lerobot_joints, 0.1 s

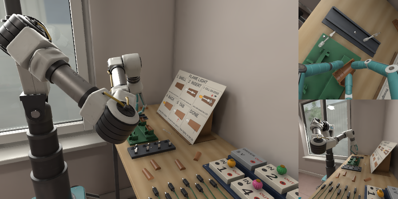R joints 47 40 -64 135 55 -87 77, 449 -2 93, 16 35 -92, 98 4 18, 19, tips 0 -17 199, 11 7 198, -14 9 199. Torso joints 363. Base. Camera 169 -924 492, 34 88 -33, 93 -36 0
{"j1.pos": 46.6, "j2.pos": 39.6, "j3.pos": -63.8, "j4.pos": 134.7, "j5.pos": 54.8, "j6.pos": -86.9, "j7.pos": 77.2, "grip.pos": 11, "thumb_x.pos": 0.0, "thumb_y.pos": -17.3, "thumb_z.pos": 198.9, "index_x.pos": 11.5, "index_y.pos": 6.6, "index_z.pos": 198.0, "middle_x.pos": -14.1, "middle_y.pos": 9.2, "middle_z.pos": 199.1, "t1.pos": 362.5, "forward.pos": 0.0, "left.pos": 0.0, "turn_left.pos": 0.0}

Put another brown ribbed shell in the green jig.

{"j1.pos": 44.8, "j2.pos": 45.4, "j3.pos": -63.2, "j4.pos": 135.9, "j5.pos": 63.2, "j6.pos": -79.6, "j7.pos": 56.8, "grip.pos": 9, "thumb_x.pos": 0.0, "thumb_y.pos": -15.1, "thumb_z.pos": 198.3, "index_x.pos": 12.0, "index_y.pos": 7.1, "index_z.pos": 198.7, "middle_x.pos": -11.7, "middle_y.pos": 6.1, "middle_z.pos": 198.3, "t1.pos": 362.5, "forward.pos": 0.0, "left.pos": -0.1, "turn_left.pos": 0.0}
